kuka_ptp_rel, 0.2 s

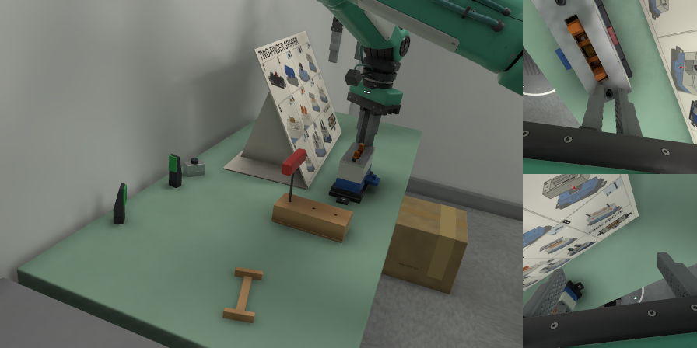R joints 95 27 -83 83 -86 100 -124, 658 -126 1029, -1 0 -100, 0 -100 0, 110. L joints 109 21 -116 113 99 -66 162, 477 36 895, 0 0 -100, 97 -26 0, 14. Torso joints 580. Camera 27 927 1217, 58 -71 -41, -74 -67 12

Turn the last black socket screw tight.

L: PTP_REL {A1 0.06, A2 0.03, A3 -0.04, A4 0.15, A5 -0.24, A6 0.11, A7 0.33}
